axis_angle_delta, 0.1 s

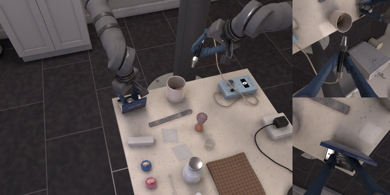R 617 -83 782, -8 2 -100, 96 -28 -9, 28. L 444 118 961, -22 -54 -81, 14 -84 53, 17. Camera 1153 206 1611, -55 -23 -80, -36 93 -2

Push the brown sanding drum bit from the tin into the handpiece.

right position: 0.1 -0.1 -0.1; rotation: 0.53 0.85 0.01 1.0
left position: 0.0 0.0 0.1; rotation: -0.20 0.98 0.06 0.1; gripper: 0.0
